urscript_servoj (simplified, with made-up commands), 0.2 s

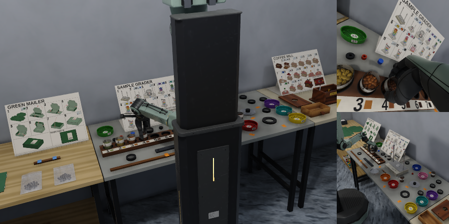R joints -34 -5 98 -30 -71 56, 490 177 56, 0 -1 -100, 96 -29 0, 40, tips 19 23 149, 30 81 150, 8 83 150, -14 51 67. Torso joints 738. Base. Camera -1153 386 957, 88 -20 -42, -25 -97 -6
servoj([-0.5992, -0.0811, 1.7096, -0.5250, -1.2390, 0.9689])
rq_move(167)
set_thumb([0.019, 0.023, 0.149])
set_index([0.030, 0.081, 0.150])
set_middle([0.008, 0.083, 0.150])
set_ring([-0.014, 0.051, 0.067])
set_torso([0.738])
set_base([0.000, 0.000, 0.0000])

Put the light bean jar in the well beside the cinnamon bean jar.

servoj([-0.5985, -0.0813, 1.7084, -0.5230, -1.2367, 0.9701])
rq_move(198)
set_thumb([0.019, 0.027, 0.148])
set_index([0.030, 0.079, 0.150])
set_middle([0.008, 0.080, 0.149])
set_base([0.000, 0.000, -0.0001])
